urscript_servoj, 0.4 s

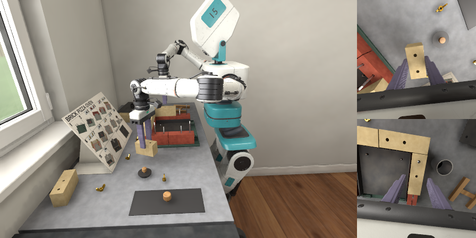R joints 129 27 -113 109 -58 78 72, 385 -92 169, 0 -1 -100, -1 -100 1, 59. L joints 116 60 -114 100 102 -86 14, 460 334 100, 0 0 -100, 40 92 0, 44. Torso joints 355. Base. Camera 321 1106 521, -1 -93 -37, -100 3 -3
servoj([2.2511, 0.4719, -1.9637, 1.9056, -1.0135, 1.3599, 1.2621]) # right
rq_move(138) # right
servoj([2.0159, 1.0427, -1.9964, 1.7476, 1.7786, -1.4944, 0.2364]) # left
rq_move(168) # left
set_torso([0.355])
set_base([0.000, 0.000, 0.0000])

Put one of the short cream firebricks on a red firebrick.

servoj([2.2505, 0.4725, -1.9646, 1.9085, -1.0155, 1.3575, 1.2639]) # right
servoj([2.1459, 1.0614, -1.9195, 1.9008, 1.8764, -1.6282, -0.2227]) # left
rq_move(188) # left
set_torso([0.356])
